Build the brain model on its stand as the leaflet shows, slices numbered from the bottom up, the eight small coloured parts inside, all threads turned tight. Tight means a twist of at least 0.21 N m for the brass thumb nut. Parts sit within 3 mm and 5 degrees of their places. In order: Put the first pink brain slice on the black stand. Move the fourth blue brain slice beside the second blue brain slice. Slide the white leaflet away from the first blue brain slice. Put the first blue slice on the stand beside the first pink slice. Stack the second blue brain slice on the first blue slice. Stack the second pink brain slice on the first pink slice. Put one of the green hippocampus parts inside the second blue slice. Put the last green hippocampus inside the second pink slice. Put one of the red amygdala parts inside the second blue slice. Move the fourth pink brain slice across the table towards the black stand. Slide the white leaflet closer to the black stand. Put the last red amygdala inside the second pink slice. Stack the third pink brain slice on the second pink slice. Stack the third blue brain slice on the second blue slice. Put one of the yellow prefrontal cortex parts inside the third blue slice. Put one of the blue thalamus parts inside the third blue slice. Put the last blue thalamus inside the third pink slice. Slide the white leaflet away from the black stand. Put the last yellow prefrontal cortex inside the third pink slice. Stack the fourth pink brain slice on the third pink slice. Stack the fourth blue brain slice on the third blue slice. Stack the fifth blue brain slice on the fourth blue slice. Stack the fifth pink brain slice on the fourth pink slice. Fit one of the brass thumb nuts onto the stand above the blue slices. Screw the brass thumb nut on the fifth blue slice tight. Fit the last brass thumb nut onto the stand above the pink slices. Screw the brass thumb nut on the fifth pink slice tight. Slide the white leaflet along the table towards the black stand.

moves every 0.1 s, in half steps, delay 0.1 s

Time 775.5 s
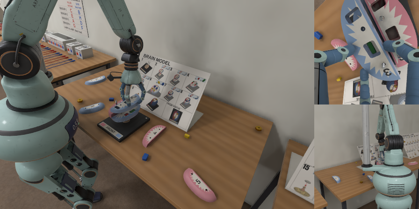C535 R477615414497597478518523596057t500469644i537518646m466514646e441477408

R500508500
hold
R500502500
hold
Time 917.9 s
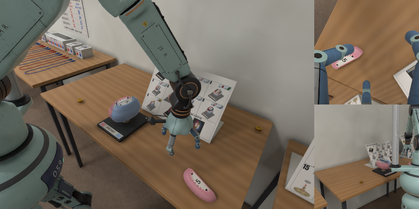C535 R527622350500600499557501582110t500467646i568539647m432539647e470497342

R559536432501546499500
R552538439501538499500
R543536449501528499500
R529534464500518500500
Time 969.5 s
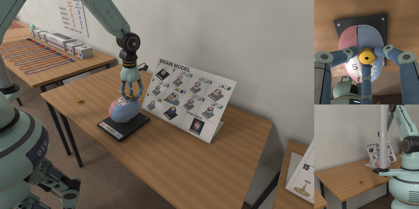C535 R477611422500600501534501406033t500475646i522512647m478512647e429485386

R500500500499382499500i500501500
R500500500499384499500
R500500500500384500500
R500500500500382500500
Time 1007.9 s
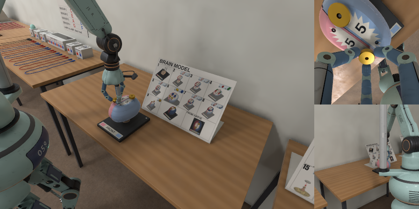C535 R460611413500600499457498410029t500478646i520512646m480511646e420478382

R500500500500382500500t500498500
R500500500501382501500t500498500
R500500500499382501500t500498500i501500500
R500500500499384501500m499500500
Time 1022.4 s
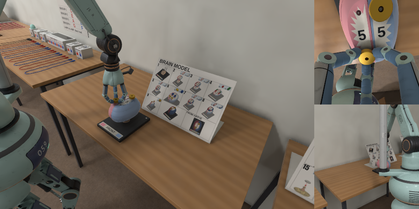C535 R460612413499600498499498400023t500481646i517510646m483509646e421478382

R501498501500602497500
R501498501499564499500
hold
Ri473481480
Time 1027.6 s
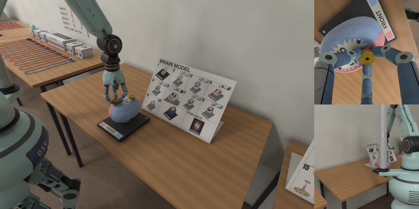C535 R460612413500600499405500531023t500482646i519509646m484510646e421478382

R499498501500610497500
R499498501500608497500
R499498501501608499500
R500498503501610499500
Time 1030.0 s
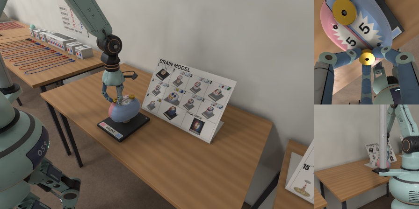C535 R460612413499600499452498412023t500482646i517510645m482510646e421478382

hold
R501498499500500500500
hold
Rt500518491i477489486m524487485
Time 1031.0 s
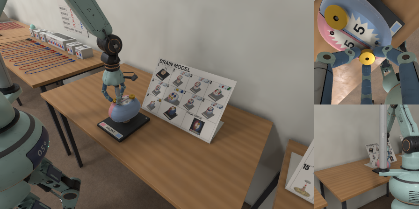C535 R460612413500600499450499414030t500478646i520512646m479512647e421478382

R500500500499386501500t500499500i499500500m499500500
R500500500499382501500t500498500i500500501m499500500
R500500500499382501500
R500500500500384503500i501500501
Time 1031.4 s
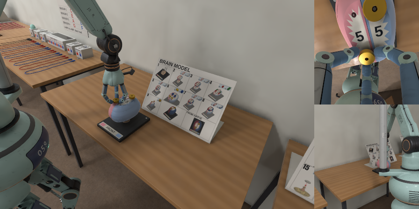C535 R460612413500600498531498405032t500476646i521512646m479512647e420478382

R500500500500382503500t500499500i501500500
R500500500499382501500
R500500500500382500500i501501500
R500500500500382503500t500499501
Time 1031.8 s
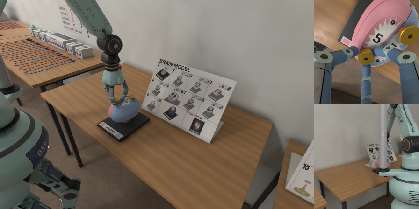C535 R460612413500600498588499453033t500475646i521512646m478512647e421478382

R500500500499384501500
R500500500499382501500
R500500500499382501500
R500500500500382503500
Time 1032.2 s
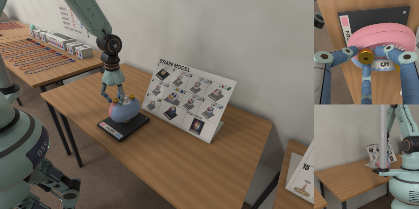C535 R460612413500600498592501539034t500474647i522513647m478512647e420478382

R500500500500382503500
R500500500500384500500
R500500500500382500500
R500498500499380501500
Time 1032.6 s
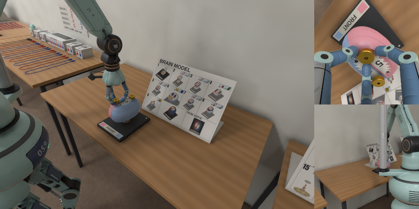C535 R460612413500600499529501596034t500474647i522513647m478512647e421478382

R500498500499382501500
R500500500499384501500
R500500500499382501500
R500500500499382501500
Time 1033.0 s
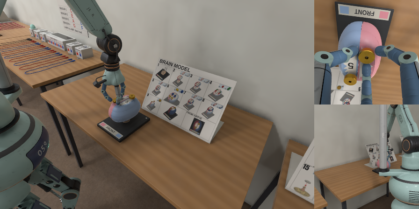C535 R460612413500600499445501583034t500474647i522513647m478512647e420478382

R500500500500382500500
R500500500500382500500
R500500500499382501500
R500500500499390501500
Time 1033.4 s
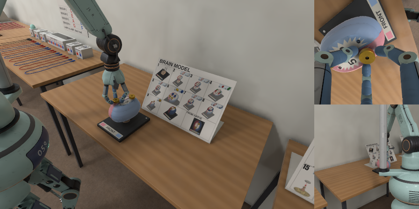C535 R460612413500600499400500499034t500474647i522513647m478512647e420478382

R500500500500432500500
R500500500500476500500
hold
hold
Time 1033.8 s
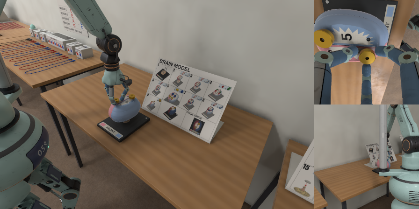C535 R460612413500600498409499458034t500474647i522513647m478512647e420478382

Rt500506500i496497500m504498500
R500500500500502500500
Rt500506500i496497500m504498500
Rt500506500i499500500m505497500
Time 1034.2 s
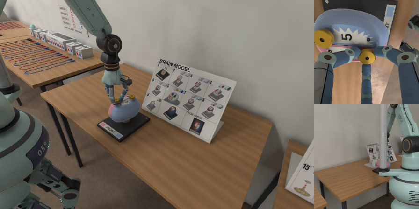C535 R460612413500600498409499459028t500479647i520511647m481511647e420478382

R500500500500502500500t500506497i492496497m507496497
R500500500500508500500t500515492i480489489m519489489
R500500500500542500500t500518489i476486485m523487485
R500500500501580499500t500518491i477487486m522487486
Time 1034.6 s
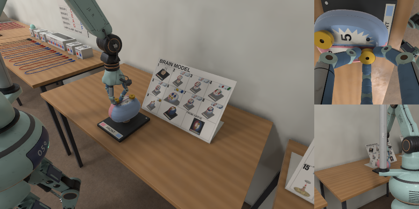C535 R460612413500600498406499465024t500481646i519510646m483510646e420478382

R500498500501598499500
R500498500501598499500t500519490i474486484m523486485
R500498500500598500500t500522488i471485481m526484482
R500498500500600500500t500524486i469484478m529483479
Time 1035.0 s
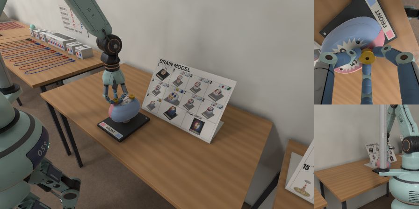C535 R460612413500600499410500543023t500481646i519510646m483510646e421478382

R500498500501602499500i469484479
R499498501501602499500
R499498501501600499500
R499498501500600500500
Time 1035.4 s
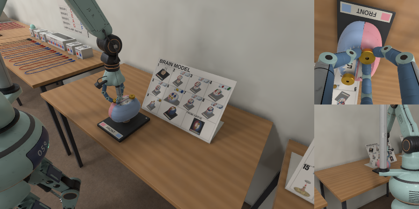C535 R460612412500600499455501589023t500481646i518510646m483509646e421478382

R499498501500600500500
R500498503500600497500
R500498503500600497500
R500498503501600499500
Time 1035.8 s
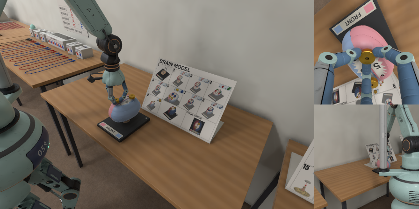C535 R460612412500600498528502596023t500481646i518510646m483509646e421478382

R500498503501600499500
R500498503501600499500
R500498503501586499500
R503498503501574499500
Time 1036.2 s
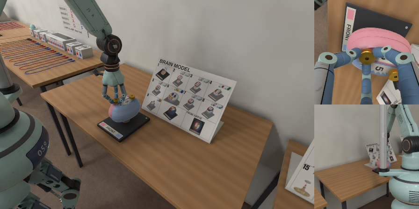C535 R460612412500600499585501552023t500481646i518510646m483509646e421478382

R503498503500566500500
R503498503500566500500
R503498503500566497500
R503498503500566497500
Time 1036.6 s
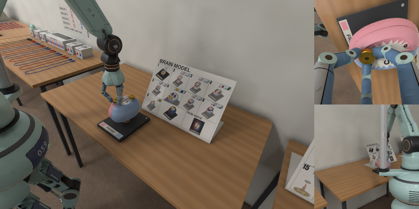C535 R460612412499600498600501505023t500481646i518510646m483510646e421478382

R503498503501566499500
R503498503501566499500
R503498503501566499500
R503498503501566499500
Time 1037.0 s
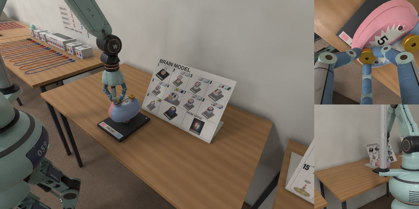C535 R459612412499600499587500452023t500481646i518510646m484511646e421478382

R503498503499568499500
R503498503499568499500
R504498501501566499500i469487480m527479479
R503498500501566499500i468490480m525476479
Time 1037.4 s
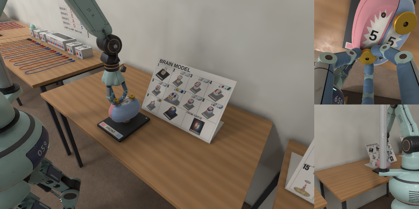C535 R459612413499600499554499416023t500482646i520505645m487515646e421478382

R503498500501566499500i467493480m523474479
R503498500500564500500m523473479
R503498500499550499500i466494480m522472479
R503498500499534499500
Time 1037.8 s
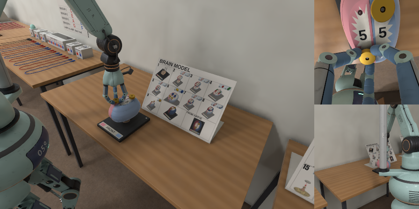C535 R460612413499600499516499401023t500482646i520505645m487515646e421478382

R503498500501524499500t501524487i465495480m522470478
R500500500500498500500
Rt501523487i464497480m521469478
hold
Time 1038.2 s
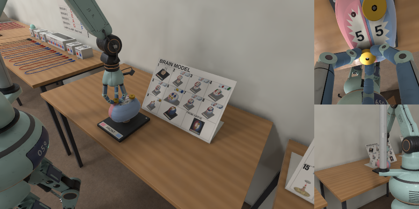C535 R460612413499600498509498400023t500482646i519505645m485514646e421478383

Rt501524487i464498480m522469478
Rt501523487m525475478
Rt501520490i468493482m524479482
Rt500505497i488496495m509506499
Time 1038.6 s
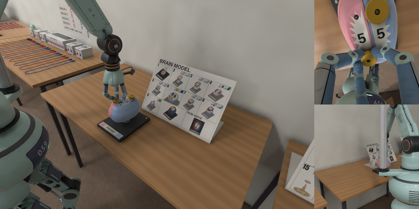C535 R461612414500600499509499400014t500487644i515510645m490489637e421478383

R489498488499502501500t500494502i505496500m492520509
Rt500492502i506500501m490522510
R492500491t500491501i507500500m488523509
R497494492t500490501i506504500m485525509
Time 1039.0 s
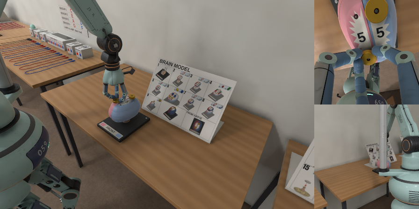C535 R460611414500600499508499400022t500481645i521508646m487491639e420478383

R500482492t500493501i505505500m484527508
R500470497i503505500m489517503
R499464501i500503500m499504500
R500474503t500499500m503497499
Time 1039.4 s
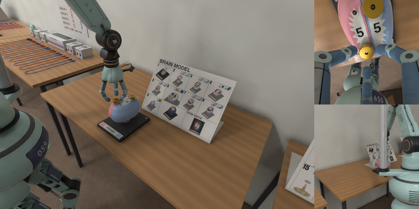C535 R459607413500600498508498400044t500473646i526513646m471518647e418476381

R501488501m505495499
Rm503497500
hold
Rt500495500i503503500m497502500
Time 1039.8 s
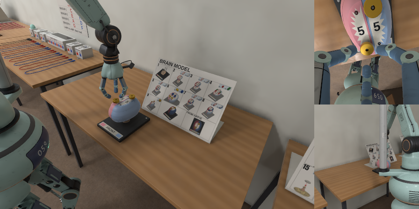C535 R460604413500600498508498400040t500472646i525514646m475514647e416475379

R500492500t500492500i506504500m493504500
R500480500
R500482500m496502500
hold
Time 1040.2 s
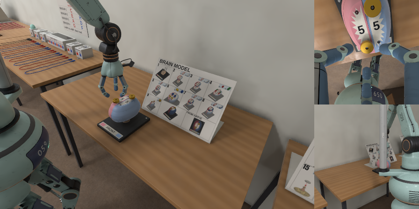C535 R460602413500600498508498400054t500465646i530517646m470518647e415474379

hold
hold
B500503500
B501509500
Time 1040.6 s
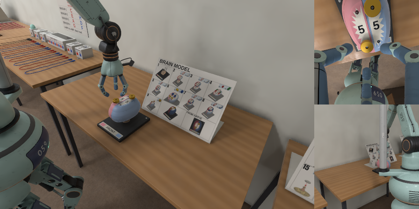C535 R460601413499600498508498400055t500464646i531518646m469518647e414474378

R499500501 B501516500
B502522500
B502527500
B502531500
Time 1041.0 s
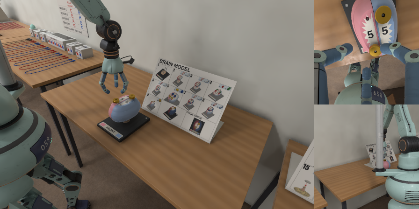C535 R459601422499600498508498400055t500464646i531518646m469518647e414473387

B502533500
B502534500
B502532500
B502528500
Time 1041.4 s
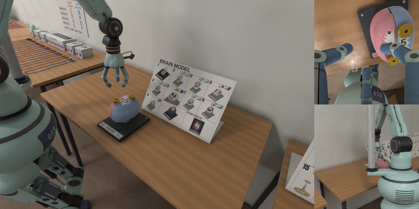C535 R458601435499600498508498400055t500464646i531518646m469518647e413473398

B502524500
B502518500
B501511500
hold
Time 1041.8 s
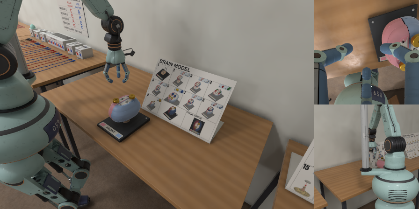C535 R457601445499600498508498400055t500464646i531518646m469518647e412473409

hold
hold
hold
hold
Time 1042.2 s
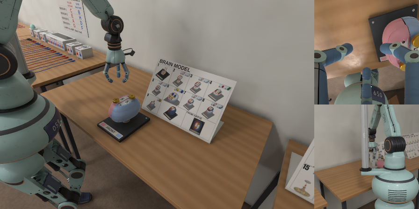C535 R457601444499600498508498400055t500464646i531518646m469518647e412473410

R505488507496492496500
R513478512490484491500
R521484521479468484500
R527496530469452480500
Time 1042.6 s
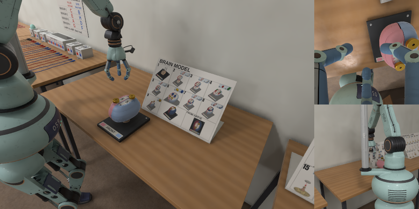C535 R460598447507599490521489403055t500464646i531518646m469518647e411473412

R530506535458442478500
R533512535452438479500
R535516536445436483500
R533520535440440486500
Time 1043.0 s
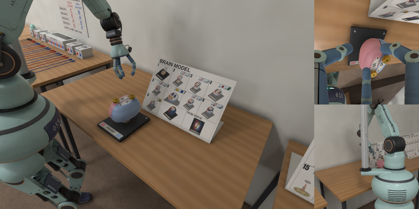C535 R468600453530589466556454431055t500464646i531518646m469518647e413481427

R533522535436442488500
R532524536433446494500
R532526534429452498500
R533528532426456498500
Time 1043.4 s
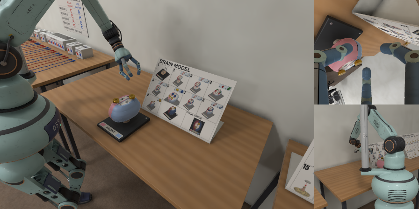C535 R476604460552564444571431487055t500464646i531518646m469518647e416497446

R533532532425462503500
R531534531425468506500
R528536528434476505500
R525538523445484504500
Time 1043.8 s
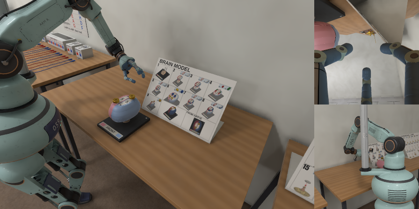C535 R483610467565533432571441539055t500464646i531518646m469518647e419521460

R519540515463490502500
R512538508480494501500
R506522503492498500500
hold
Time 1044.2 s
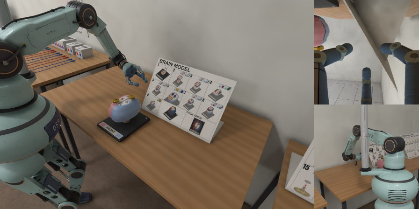C535 R486617469568521430570451553055t500464646i531518646m469518647e420535464

hold
hold
hold
R515500489
R528500477
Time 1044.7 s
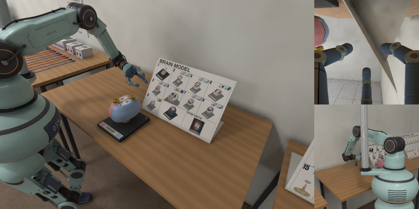C535 R486617469568521430569451553055t500464646i531518646m469518647e420535464

R539502468
R543500466
R545500465
R542500465
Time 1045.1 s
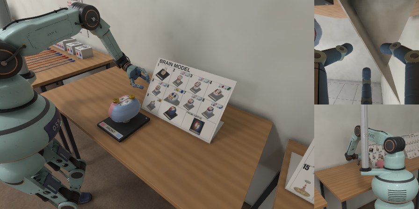C535 R494617463568521430569451553055t500464646i531518646m469518647e425534461

R532500473
R523500480
R512500489
hold
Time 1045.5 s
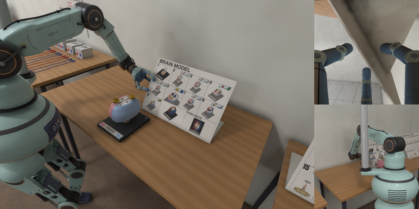C535 R501617457568521430569451553055t500464646i531518646m469518647e430534457

hold
hold
Rt500505500i496498500m504498500
hold
Rm504498500
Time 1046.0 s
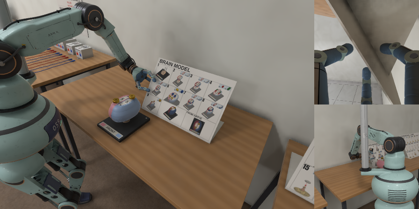C535 R502617457568521430569451553049t500468646i528516646m471517647e430534457

Rt500504500i496498500m504497500
Rt500504500i496498500m504497500
Rt500504500i496498500m504498500
Rt500504500i496498500m505498500
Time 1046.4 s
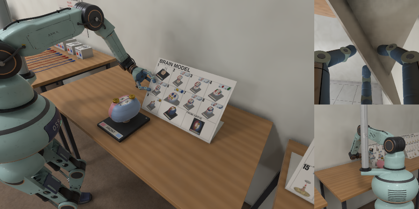C535 R502617457568521430569451553039t500472646i524514646m476514647e430534457

Rt500504500i496498500m505498500
Rt500504500i496498500m504497500
Rt500504500i496498500m504497500
Rt500504500i496498500m504497500
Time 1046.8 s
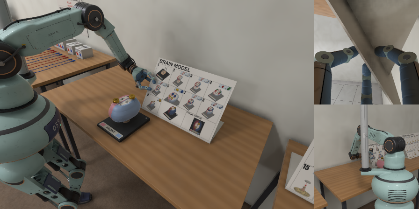C535 R502617457568521430569451553029t500477646i520512646m481511647e430534457

Rt500504500i496498500m505498500
Rt500504500i496497500m505498500
Rt500504500i496497500m505498500
Rt500504500i496497500m505497500
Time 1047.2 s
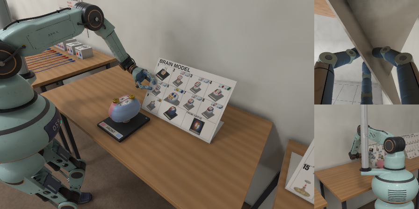C535 R502617457568521430569451553020t500481646i516510646m485509647e430534457

Rt500504500i496498500m505497500
Rt500504500i496498500m505497500
Rt500504500i496498500m505497499
Rt500504500i498499500m505497499
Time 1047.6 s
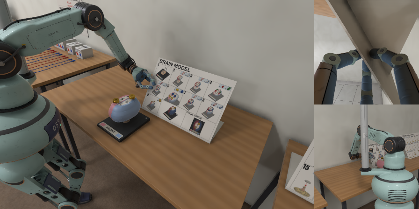C535 R502617457568521430569451553008t500487646i512507647m491505647e430534457

Rt500504500i501500500m505497500
Rt500504500
Rt500504500i501500500m499500500
Rt500505500
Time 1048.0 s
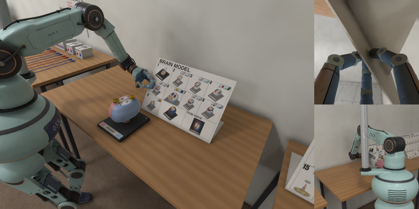C535 R501617457568521430569451553004t500491647i513507647m494503648e430534457

Rt500502499i498499499m503498498
Rt500503497i494497497m508495496
Rt500503497i493497497m509494496
R493500507t500504498i493497497
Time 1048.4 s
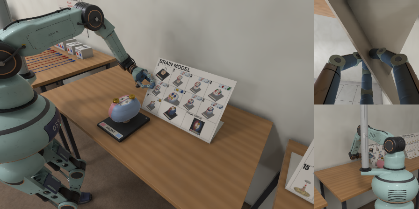C535 R502617457568521430569451553002t500492646i512506646m495503647e430534457

R480500520t500505498i493496497m509495496
R466500532t500506497i492496496m510494494
R460500539
R457500542
